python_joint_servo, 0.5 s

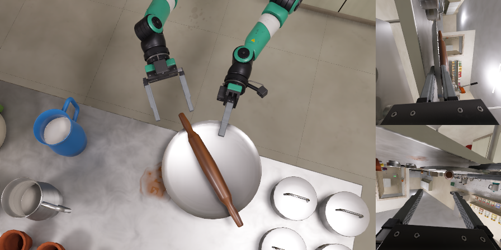R joints 3 16 99 48 -45 -42, 554 -100 949, 87 48 -13, -48 88 0, 80. L joints -24 17 72 -95 -19 5, 566 36 880, 100 -9 1, -1 0 100, 14. Torso joints 199. Base. Camera 845 4 1815, -29 -7 -95, -21 98 -1
right.servo_j([0.049, 0.283, 1.719, 0.834, -0.780, -0.742])
right.gripper.move(0.080)
left.servo_j([-0.415, 0.296, 1.258, -1.651, -0.330, 0.083])
left.gripper.move(0.014)
torso.move(0.199)
base.move(0.000, 0.000, 0.000)

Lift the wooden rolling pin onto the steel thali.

right.servo_j([0.049, 0.285, 1.717, 0.835, -0.779, -0.743])
left.servo_j([-0.415, 0.324, 1.092, -2.042, -0.371, 0.493])
left.gripper.move(0.009)
